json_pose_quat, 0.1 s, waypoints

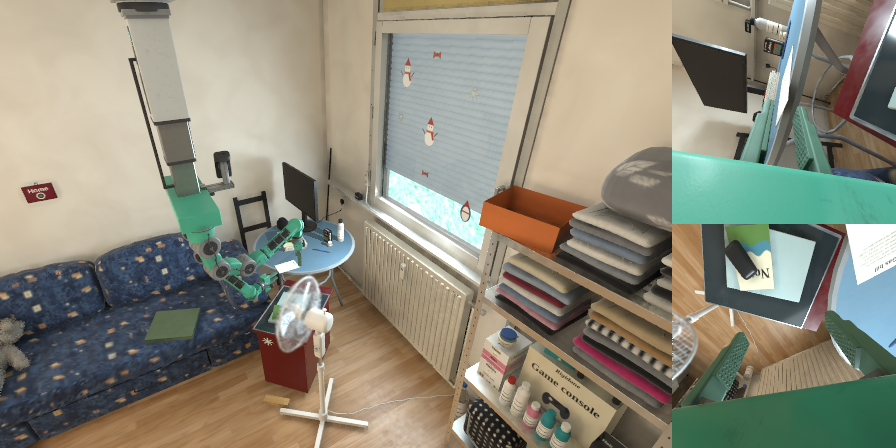R 533 -105 920, 0 0 -100, 28 96 0, 104. L 437 71 719, 90 44 -4, -4 -2 -100, 26. Base. Camera -166 -1827 2196, 43 76 -49, 87 -50 -2
{"right": {"position": [0.533, -0.105, 0.920], "rotation": [0.001, -0.144, -0.990, -0.001], "gripper": 0.104}, "left": {"position": [0.437, 0.071, 0.719], "rotation": [0.588, -0.612, 0.382, -0.367], "gripper": 0.026}, "base": [0.000, 0.000, 0.000]}

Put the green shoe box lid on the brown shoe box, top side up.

{"right": {"position": [0.533, -0.104, 0.921], "rotation": [0.001, -0.140, -0.990, -0.003]}, "left": {"position": [0.469, 0.087, 0.715], "rotation": [0.599, -0.601, 0.372, -0.375]}}
